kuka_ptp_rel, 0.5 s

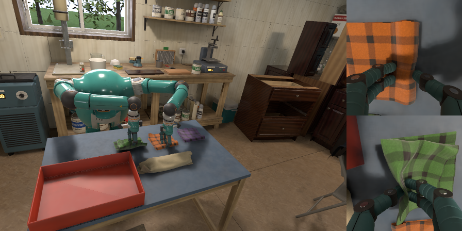R joints 132 24 -80 69 101 -90 -109, 529 95 53, 0 -1 -100, -100 -3 0, 0, tips 0 -7 143, 12 8 145, -12 9 145. L joints 119 79 -85 96 -78 86 44, 542 285 18, -6 1 -100, 100 2 -6, 26, tips 0 21 145, 12 -21 146, -12 -22 146. Torso joints 321. Base. Camera 1376 -113 689, -79 40 -46, 40 91 11

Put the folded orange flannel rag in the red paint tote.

L: PTP_REL {A1 -0.12, A2 0.34, A3 0.08, A4 0.59, A5 0.37, A6 0.18, A7 0.21}
L: GRIP(0.0)
L: SET_thumb({thumb_x 0.0, thumb_y -9.0, thumb_z -2.0})
L: SET_index({index_x 0.0, index_y 8.5, index_z -1.6})
L: SET_middle({middle_x 0.0, middle_y 9.6, middle_z -2.2})
